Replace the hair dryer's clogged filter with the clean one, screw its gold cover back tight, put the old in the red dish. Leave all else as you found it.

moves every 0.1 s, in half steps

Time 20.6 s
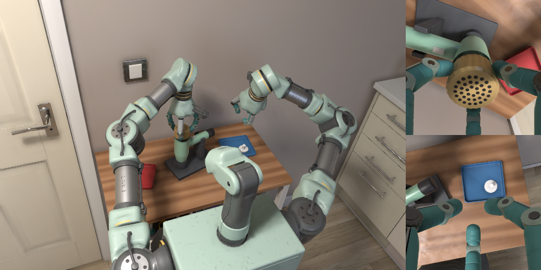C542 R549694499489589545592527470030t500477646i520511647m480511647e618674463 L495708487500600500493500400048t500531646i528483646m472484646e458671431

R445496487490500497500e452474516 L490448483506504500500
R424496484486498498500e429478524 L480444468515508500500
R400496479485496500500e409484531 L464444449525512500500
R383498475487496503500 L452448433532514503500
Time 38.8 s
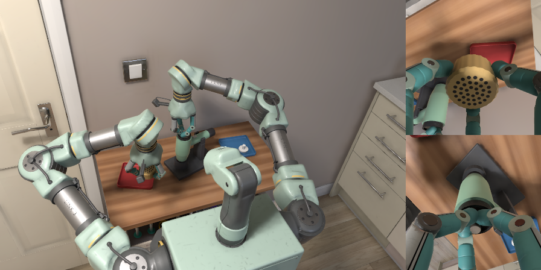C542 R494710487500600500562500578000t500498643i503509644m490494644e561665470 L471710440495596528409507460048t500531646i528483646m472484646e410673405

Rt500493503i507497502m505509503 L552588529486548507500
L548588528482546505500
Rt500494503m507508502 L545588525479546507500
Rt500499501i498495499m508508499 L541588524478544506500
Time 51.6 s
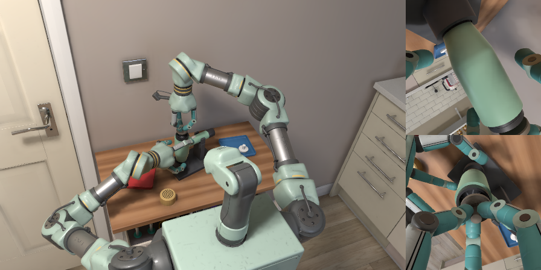C542 R495704488500600499564500577006t500491646i512507646m491505646e560661468 L494728483557538573422498563099t500559646i549471646m451471646e412732397

R495490495502498501500 L444490437478486511500
R486482490503496503500 L430488427475484516500e443436466
R471474484509492506500 L416490419472480519500e435424456
R454472477511490511500 L405490416470478521500
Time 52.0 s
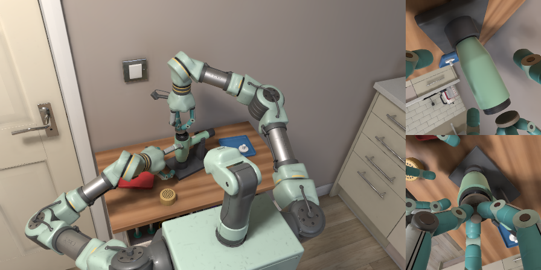C542 R493702487499600501562500578006t500491646i512507646m491505646e559660467 L483727472547552571417500555098t500557647i549471646m451471646e403723392

R438478469518486517500 L399490415470474521500
R423488465523484521500 L394490418470472521500
R415508461526482526500 L391492419469472523500
R413528460528480528500e470552511 L390494423471472523500
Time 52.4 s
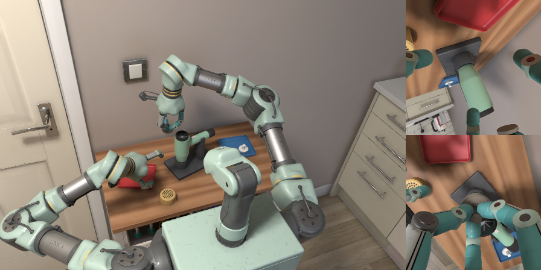C542 R481700482489599512556496583006t500491646i512507646m491505646e555660467 L465726459529568567409498542098t500557647i549471646m451471646e394710382

R417554461526478528500e475570516 L392494425473472524500
R421574462523476523500e469582514 L395496430475470522500
R430592469510476509500 L404494435480472521500
R437604473498476493500 L414496442482476520500
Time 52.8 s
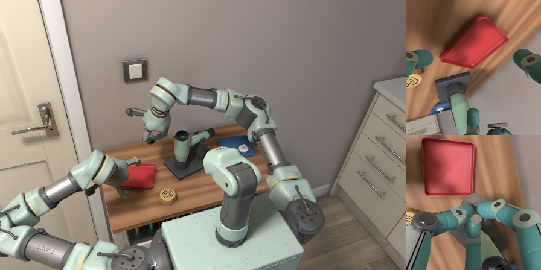C542 R467711477475594522545492589006t500491646i512506646m491505646e550672469 L447726447510580560404491528098t500557647i549471646m451471646e388701371

R446610479487476478500 L428496452485480517500
R455610484483476473500 L443496460488484513500
R464604488483478473500 L458496470491486510500
R474594489484482475500 L473496478494490509500
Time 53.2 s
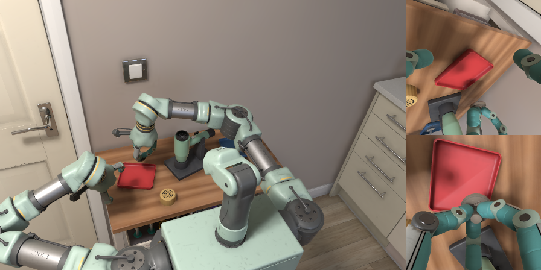C542 R458729474485598511532494595006t500491646i512506646m491505646e537679465 L435726440497584554403485519098t500557647i549471646m451471646e386696364

R482580491487484480500 L487496486
R488568492492486485500
R491554495
R497540495
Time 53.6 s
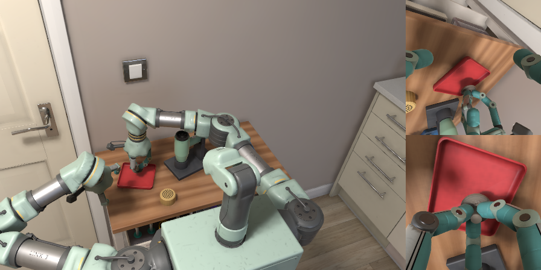C542 R455741473495600504524497597006t500491646i512506646m491505646e529685462 L433726438494585553403483517098t500557647i549471646m451471646e386695364

R501522498498498499500
hold
R502502499t501508496i489494494m510496494
hold
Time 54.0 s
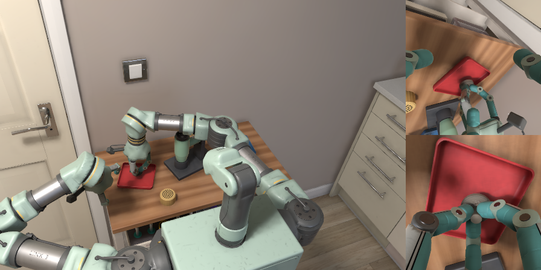C542 R455745473495600503523498597006t500492646i512506646m491505646e529687461 L433726438494585553403483517098t500557647i549471646m451471646e386695364

hold
hold
R502500499
R502504499
R502508499
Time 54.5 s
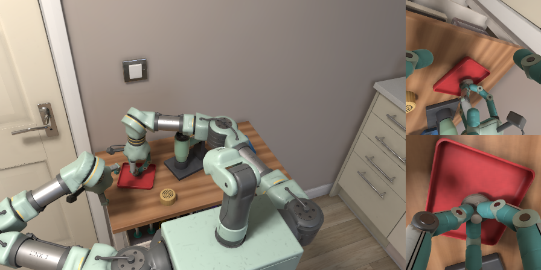C542 R455745473495600503523498597006t500492646i512506646m491505646e529687461 L433726438494585553403483517098t500557647i549471646m451471646e386695364

R502512499
R504512499e496522499
R504512499e494518498
R504512499e494516498
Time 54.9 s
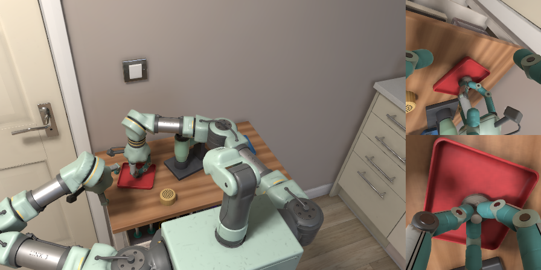C542 R455747473495600503523498597006t500492646i512506646m491505646e529690462 L433726438494585553403483517098t500557647i549471646m451471646e386695364

R503512497e492514498
R503512497
R502512499
R502514499t501507497i489495495m509495495
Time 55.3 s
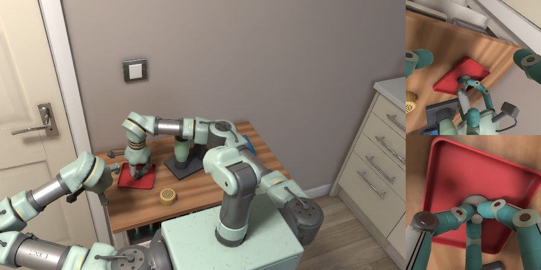C542 R455749473495600503523498597006t500492646i513506646m491506646e529691462 L433726438494585553403483517098t500557647i549471646m451471646e386695363

R502496499t501507496
Rt501507496
Rt501507496i488495494
Rt501507497i487494493
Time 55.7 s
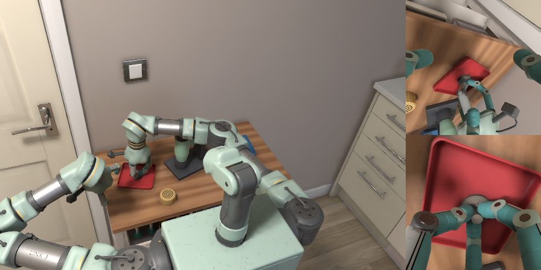C542 R455749473495600503523498597006t500492646i513507646m491506646e528691462 L433726438494585552403483517098t500557647i549471646m451471646e386695363

Rt501507497
Rt501507497
Rt501505497i490495495m507496496 Lt500496500i497503500m503502500
Rt500502499i496498499m503498499 Lt500490500i495503500m505503500
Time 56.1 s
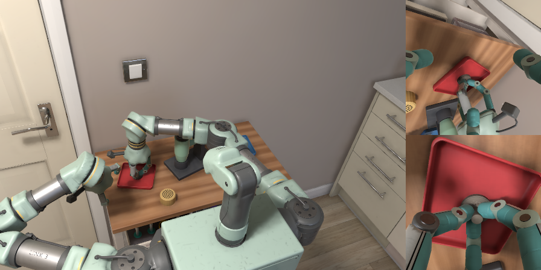C542 R455749473495600503523498597006t500492646i512507646m491506646e528691462 L433726438494585553403483517097t500556647i549471646m451472646e386695363

R504500499t500499500i501500500m499500500
R504500499500502500500t500498500i502501500m498501500 Lt500499500i495503501m505503501
R502498499t500497500i503501500m497502500 Lt500498500i495503501m504503501
R502484499t500496500i503502500m497502500 Lt500497500i496502500m503502500
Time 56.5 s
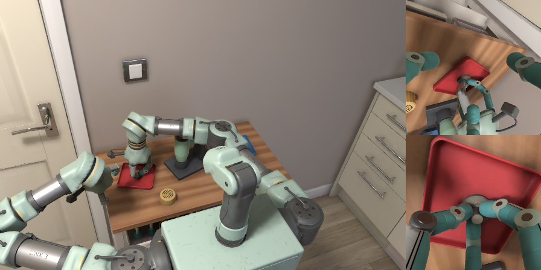C542 R455749473495600503523498597011t500490646i515508647m489506646e529691462 L433726438494585553403483517083t500550647i543475647m457475647e386695363

R502466499502500501500t500488500i508505500m492505500 Lt500498500i498501500
R510442501503502503500i505503500 Lt500498499i496502499m504502499
R520422503506506508500t500492500i502502500m494503501 Lt500500499i500501500m501500500
R533402509508512515500 Lt500500501
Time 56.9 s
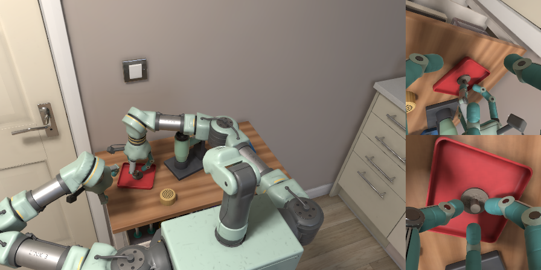C542 R456742473494600505525497597028t500478646i520512647m482511646e530686462 L433726438494585553403483517076t500546646i540477646m460477646e386695363

R544386514513516520500 Lt500501500
R554376517518518526500e584448533
R559372518523518531500e597450532
R565372520524520533500e600456529
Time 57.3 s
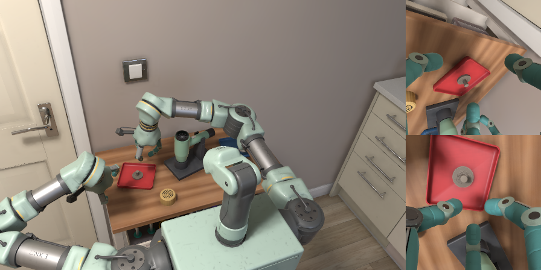C542 R462726475484598513533493594029t500477646i520512647m481511647e544677468 L433726438494585553403483517078t500547646i541477647m460476647e386695363

R572376524524520533500
R580382528523520529500
R587390532522520525500
R596400536516520517500
